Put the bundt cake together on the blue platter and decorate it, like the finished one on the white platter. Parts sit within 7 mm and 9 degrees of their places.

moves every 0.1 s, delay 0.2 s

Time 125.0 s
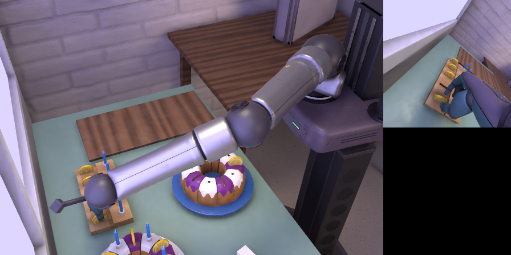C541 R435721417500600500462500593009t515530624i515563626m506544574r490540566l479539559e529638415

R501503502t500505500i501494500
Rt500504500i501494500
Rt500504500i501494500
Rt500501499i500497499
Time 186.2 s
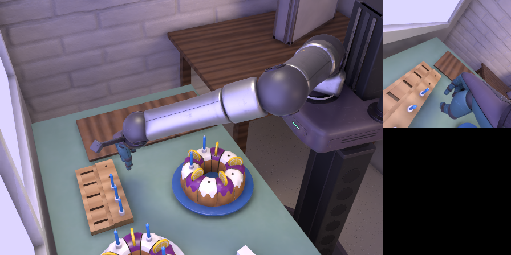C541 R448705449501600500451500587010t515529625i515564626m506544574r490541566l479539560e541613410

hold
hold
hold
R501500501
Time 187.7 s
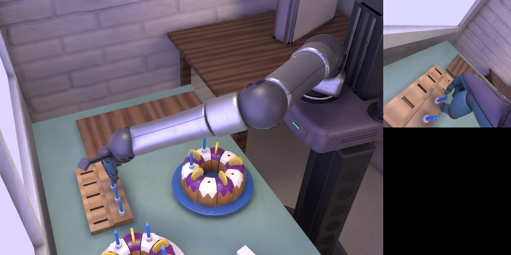C541 R439716446500600500445500584010t515529625i515564626m506544574r490541566l479539560e535622412

Rt500506500i500495500
hold
R500500501t500506500i500494500
Rt500506500i500494500
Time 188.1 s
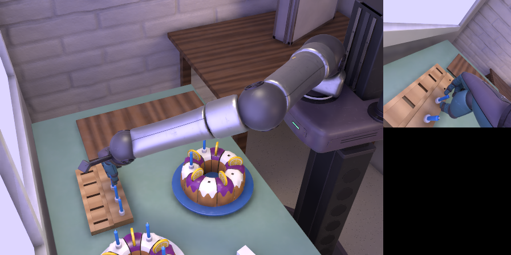C541 R439717446500600500445500584007t515531625i515562626m506544574r490541566l479539560e534623412

Rt500505500i501494500
Rt500505500i501494500
Rt501503499i501496499l500500499
Ri501497498m500500499r500500499
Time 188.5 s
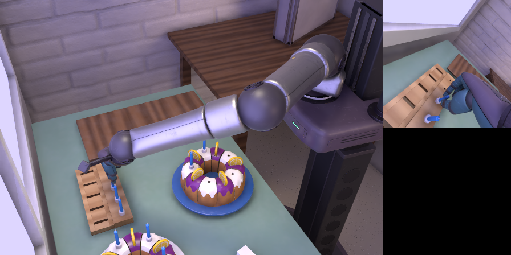C541 R439717446500600500445500584000t515537625i516557626m506544574r490541566l479539560e534623412

Ri500497498m500500498r500500498l501501498
hold
hold
hold
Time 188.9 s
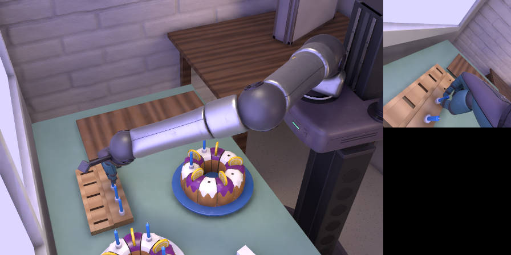C541 R439717446500600500445500584000t515536625i516556626m506544572r490541564l479539558e534624412

hold
hold
hold
R501498502
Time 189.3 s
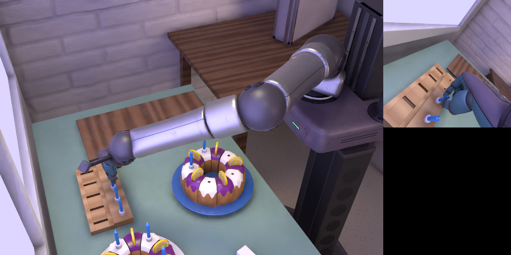C541 R439717446500600500445500584000t515537625i516556626m506544572r490541564l479540558e534624412

hold
hold
hold
R501491501
R502481501500501500500
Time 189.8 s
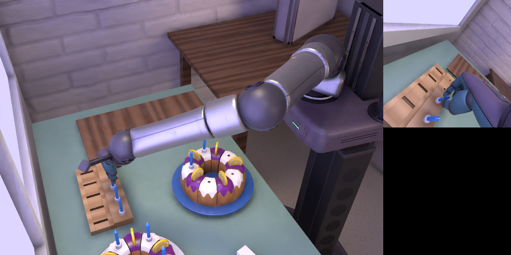C541 R439717446500600500445500584000t515537625i516556626m506544572r490541564l479540558e534623412

R511466500500505500500
R523457498500510500500
R540456496500512500500
R552460495500512500500
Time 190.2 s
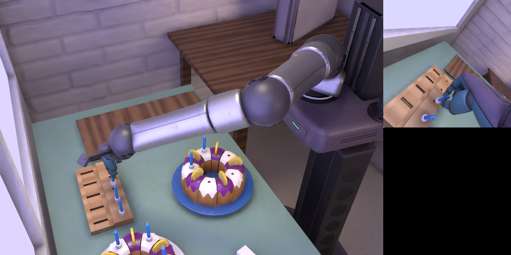C541 R441710446500600500448500585000t515537625i516556626m506544572r490541564l479540558e536620411

R561467495500512500500
R565472495500511500500e553477485
R566475494500512499500
R567476494500512499500
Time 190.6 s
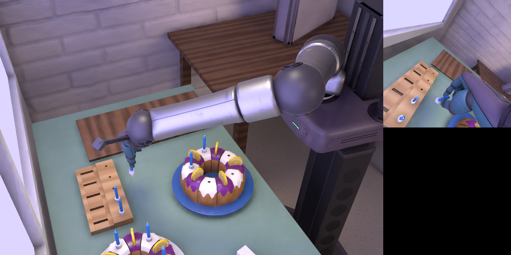C541 R458696444499600500460500592000t515537625i516556626m506544572r490541564l479540558e549609407

R567476494500512499500
R567477494500512500500
R568480494500512500500
R568486494500513499500
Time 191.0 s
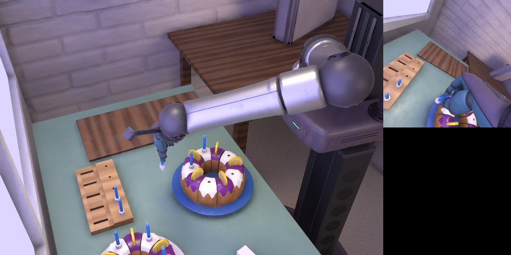C541 R480688442499600500473500596000t515537625i516556626m506544572r490541564l479540558e568601403

R564501494500515499500e547498501
R555516495500517499500e534510497
R538526497500515499500
R521526499500512499500
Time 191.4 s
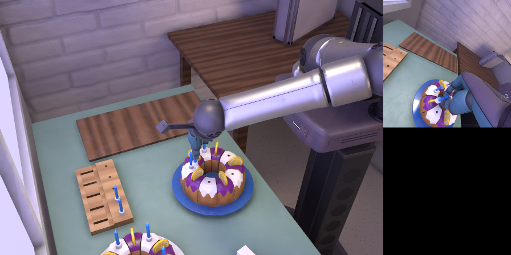C541 R503685439499600500489500599000t515537625i516556626m506544572r490541564l479540558e587596404

R508517501
R502509501
hold
hold
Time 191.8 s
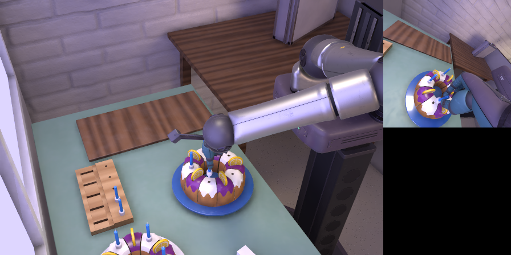C541 R510693439500600500502500600000t515537625i516556626m506544572r490541564l479540558e591601402

Rt499503499m500500499r500500499
hold
hold
hold
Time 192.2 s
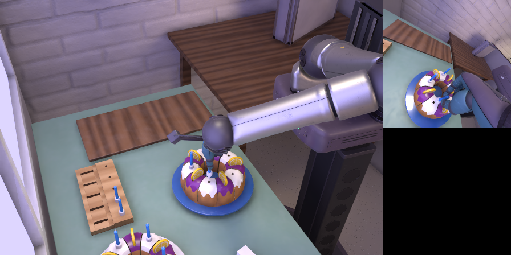C541 R510693439500600500502500600000t515537625i516556626m506544571r490541564l479540558e591602402

hold
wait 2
R500503502499500500500
R500507502497500499500
R500511502
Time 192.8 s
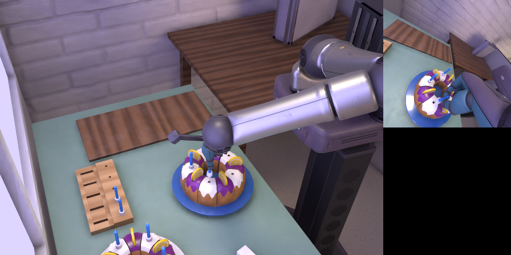C541 R510693439500600500502500600000t514537625i516556626m506544571r490541563l479540557e591602402

R500513502
R501514502
R501514501t501503499
R501511501
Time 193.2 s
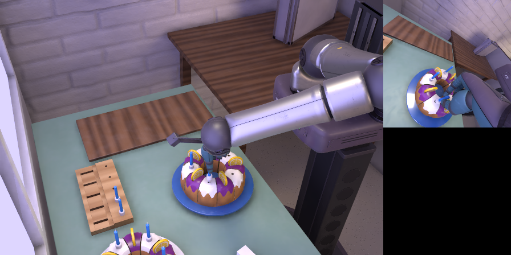C541 R510697439501600497502503600000t514537625i516556626m506544571r490541563l479540557e589602402

hold
hold
hold
Rt501502499i500498499
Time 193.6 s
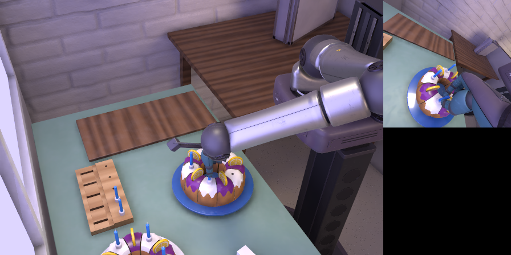C541 R510700439501600497502503600000t514537624i516556626m506544571r490541563l479540557e588604401

R500499501t500501500i500499500
Rt500499500i500501500
Rt500497500i500503500
Rt500495500i499505500
